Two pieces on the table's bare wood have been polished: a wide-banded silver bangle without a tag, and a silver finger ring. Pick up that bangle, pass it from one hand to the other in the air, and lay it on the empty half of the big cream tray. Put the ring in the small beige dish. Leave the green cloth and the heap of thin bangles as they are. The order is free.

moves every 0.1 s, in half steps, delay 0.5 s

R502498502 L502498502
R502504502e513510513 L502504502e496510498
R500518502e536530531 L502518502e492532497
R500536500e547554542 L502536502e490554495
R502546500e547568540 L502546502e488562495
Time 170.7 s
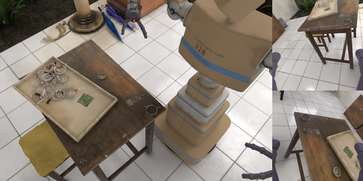C555 R490699486506544411414457473126t500426646i500574647e518618541 L596699309412536532543531585126t500575646i500426647e688677336

R502544502e543568534 L500542502e490562495
R502532502e544562528 L500532502e490554495
R502514502e538546525 Le492532497
Re523522518
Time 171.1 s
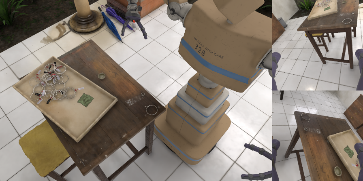C555 R490702486506544411414457473126t500426646i500574647e521621544 L596702309412536532543530585126t500575646i500426647e688679335

hold
L502500502
L502500502
hold
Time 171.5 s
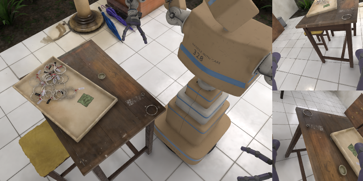C555 R490710486506544410414457473126t500426646i500574647e529635551 L596711309412536532543530585126t500575646i500426647e686692335

hold
hold
hold
hold
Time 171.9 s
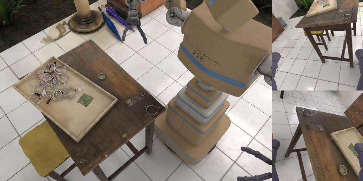C555 R490710486506544411414457473126t500426646i500574647e532638554 L596710309412536532543531585126t500575646i500426647e685693334

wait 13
Rt500504500i500496500 L485502517500502496500t500496500i500505500
Rt500512500i500488500 L465508535501504492500t500488500i500512500e494504496
R500498502 L446516552503506486500t500488500i500512500e485508493
Rt500510500i500489500 L433518563503506484500t500490500i500511500e471514486
Rt500507500i500490500 L422520572503508482500t500493500i500511500e456514478
Rt500506500i500489500 L416524578504508480500t500495500i500511500e438518473
Rt500505500i500489500 L413526581504508478500t500495500i500511500e420518468
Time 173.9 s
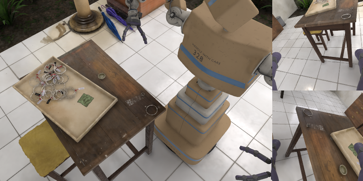C555 R490710486506544411414457473126t500428646i500571647e532638554 L594711311413537533544530585126t500572646i500429647e685693334

R502498498498500500500t500506500i500489500 L411526583504508478500t500494500i500511499e410510469
R506504478494502496500t500507500i500489496 L411524583504510478500t500493500i500511495e402500470
R508510454491506491500t500508499i500489491 L411524583506510478500t500492499i500512490e390498475
R510516427489506485500t500508500i500488486 L411526583506510476500t500492500i500513485e383496483
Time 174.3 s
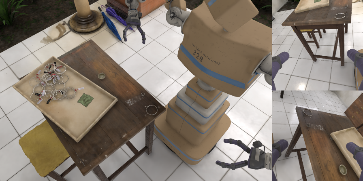C555 R490710486506544411414457473099t500441647i500557647e532638554 L580716324420547538552522583099t500559646i500444647e679696331

R513520409489500481500t500508497i500489487 L411526581504508478500t500492497i500511488e380486491
R516524393494494477500t500508494i500489492 L411526581504508478500t500492494i500510493e376482500
R515526385500488476500t500508491i500490496 L411526581504508480500t500492491i500510498e373488514
R518526379508484481500t500510488i500491499 L413526581501506484500t500489487i500513499
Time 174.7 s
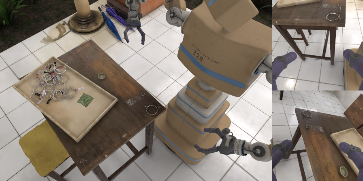C555 R490711483506542410413458475078t500449646i500543645e532638554 L561722341431557545560510580077t500552646i500458644e662698325

R520526377513478485500t500510489i500488499 L415526582501504490500t500489489i500505499
R522526377521474492500t500509493i500495500 L415526582t500491493i500505500
R518526377526472496500t500506497i500495500 L417528580t500494498i500503500
R515522381530472500500t500505499i500497500e395676387 L420530576t500495499
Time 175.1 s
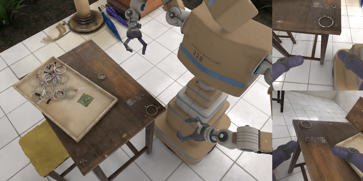C555 R493716460515536408408471474051t500460641i500528631e516650554 L541729360446566552566496575050t500540641i500473631e630695323

R515518391532472505500t500505500 L428532569t500495500
R522516403533474509500t500508500 L441536558t500493500
R525518412531480510500t500506500 L452542548i500501500
R522514429521488510500t500505500 L467544534t500496500
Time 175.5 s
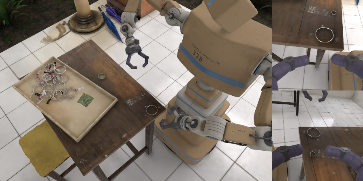C555 R497722439532543415411482458032t500471630i500519631e500665548 L525734374450569553567492573032t500529630i500480631e614696329

R519514441513492509500t500504500 L476542526t500499500
R513510457t500500499i500498499 L485534517t500498499i500505498
R508506469t500503497i500492496 L491526511t500498500i500500501
R505504482t500501499i500497499 L498516506t500497499i500505498
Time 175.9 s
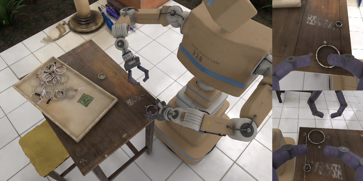C555 R500727417545560433421490439022t500478630i500516631e482694521 L510742388450569553567492573023t500522630i500482631e599698340

Rt500505499i500494498 Lt500499500i500498501
Rt500500502i500504502 L502498500
hold
Ri500505502
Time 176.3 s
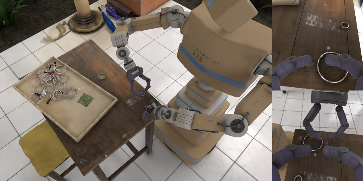C555 R503730406545567441425492434017t500482630i500515630e477696500 L505751392450568553567492574018t500519630i500485630e594702346

hold
R504496500 L504494498
R506494500 L506492498
L506494500
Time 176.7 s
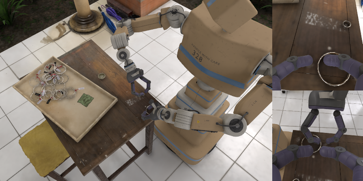C555 R503731404545567440425492435011t500485629i500512629e477696498 L504752393450568553567492574017t500517630i500484630e593703348

hold
hold
hold
L504498498
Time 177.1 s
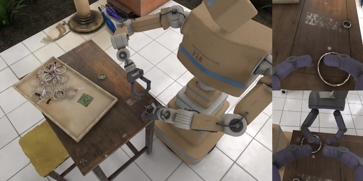C555 R503731404545567440425492435016t500483630i500515630e477696498 L504752393450568553567492574017t500518630i500484631e593703348

L504502496
L504506494
L505506492
L505506492
L504508494
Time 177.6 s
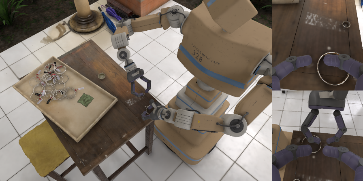C555 R503730404545567440425492435016t500483630i500516630e477696498 L505752393450568553567492574017t500518630i500484631e594703347

L504508496
L504508498
L504508500
L504508502
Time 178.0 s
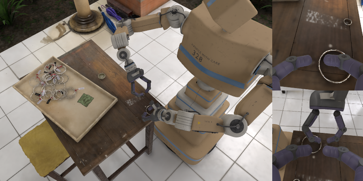C555 R503730404545567440425492435016t500483630i500516630e477696498 L505754391450568553567492574017t500518630i500483631e594703347

L502508500
L502510500
L502508500
L504508500
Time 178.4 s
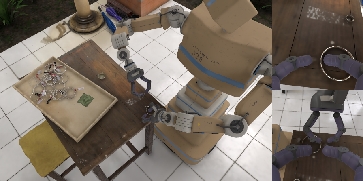C555 R503730404545567440425492435016t500483630i500516630e477696498 L505756391450568553567492574017t500518630i500483631e594704347

L504508500
L504510500
L504510500
L504496500
